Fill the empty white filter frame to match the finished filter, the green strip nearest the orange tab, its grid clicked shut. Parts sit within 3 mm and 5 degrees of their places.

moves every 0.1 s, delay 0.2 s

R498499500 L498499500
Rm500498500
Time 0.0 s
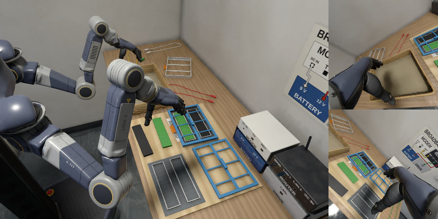C543 R500622373500600500583500556096t515488623i521606624m504606625r487607622l472604602e465636319 L458639485500600500417500444096t515512623i521394624m504394625r487393622l472396602e405656456

Ri498500500m500481499r500489501l500498501
Ri496500500m500456485r500458494l502476507
Ri495500500m502445462r502437467l506446496
Rm502459456r503450448l507439468
Ri498500500m502483469r502477457l505462455
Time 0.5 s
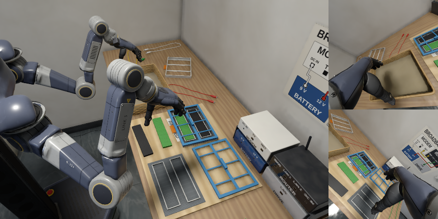C543 R500622373500600500583500556092t515488623i519605624m504583622r487590622l472597606e465635319 L458639485500600500417500444096t515512623i521394624m504394625r487393622l472396602e405656456

Rl501489465
Rm500499494l500500486
Rt500501500i500499500m500500496r500501495l500501494
R500507499500501500500t500505501i500496501e495504493 L497500495e501501493
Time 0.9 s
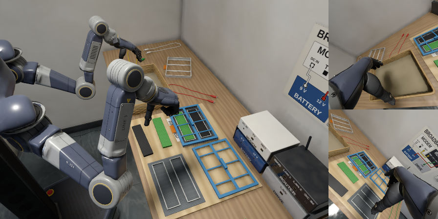C543 R500622373500600500583500556072t515488623i516605624m506544579r490539571l479538566e465635319 L458639485500600500417500444096t515512623i521394624m504394625r487393622l472396602e405656456

R503520495500502500500t500506501i500496501e487508482 L495500485e504501477
R505534491500504500500t500513501i500489501e478514472 L494499477e505500464
R507544488500505499500t500513498i500485496e471516468 L494499474e504499461
R507550488500505499500t500512493i500487494e470523474 L493499475e502499464
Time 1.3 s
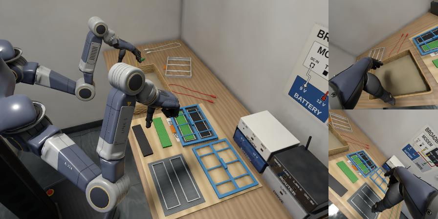C543 R501626373500600500583500555066t515492624i516602625m506544575r490540566l478539560e462637315 L457640483500600500417500444096t515512623i521394624m504394625r487393622l472396602e406656452

R507551488500505500500t500511486i500488484e473531487 L492500477e500499467
R508550489500505500500t500510485i500489486e475536495 L493500477e498499470
R508550489500506500500t501510489i501491490e474536499 L493500476e497499471
R508551488500506499500t500508497i501495499m500500498r500500499l501500499e473535501 L493499476e496499473
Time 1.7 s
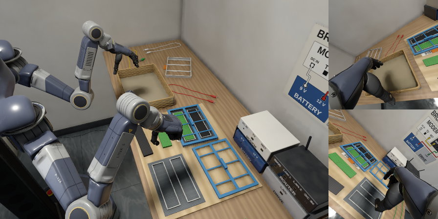C543 R504648367500600500587500549040t516509617i516583618m506544575r490540566l478539560e450647305 L455639471500600500417500444096t515512623i521394624m504394625r487393622l472396602e407656436

R508551487500506499500t500502498i500499499m500500499r500500499e473533503 L493499478e496499477
R507550487500505500500t500501499i500500499r501500500e474530505 L495499485e497499484
R508549488500505500500i500500499m500500501r500500501e475527507
R507542490500505499500e479521508
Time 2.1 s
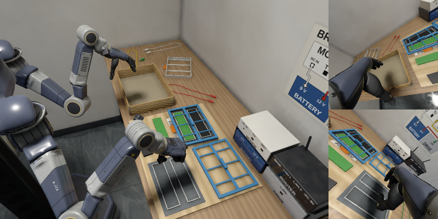C543 R509670362500600500591500541025t516519608i516574609m506544573r490540566l479539559e439662305 L452640461500600500417500444096t515512623i521394624m504394625r487393622l472396602e405656424

R505532493499504499500 L499500501
R502520495
R500509498
R499502499
